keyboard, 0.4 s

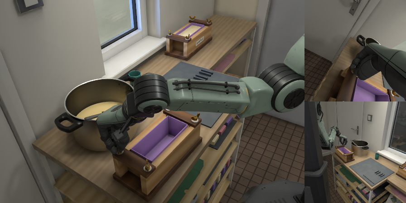R -125 572 552, 0 100 0, -76 0 65, 0, tips 13 50 144, 29 57 148, 4 73 152, -13 52 67. Base. Camera 703, -3 60 80, 100 4 0

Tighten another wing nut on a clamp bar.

> z43 thumb 8 -28 4 index 1 20 2 middle 4 9 -1 ring 0 -3 11
